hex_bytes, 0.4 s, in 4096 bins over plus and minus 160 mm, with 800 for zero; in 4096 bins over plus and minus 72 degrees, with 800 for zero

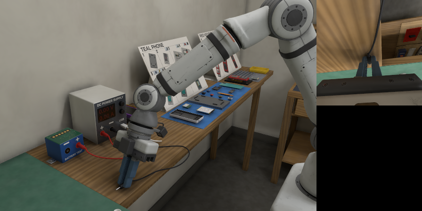R -85 439 562, -29 90 -34, 77 1 -64, 10. Camera 454, 0 37 93, 100 0 0

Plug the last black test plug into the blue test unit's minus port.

7727FB6E6800800800FFD
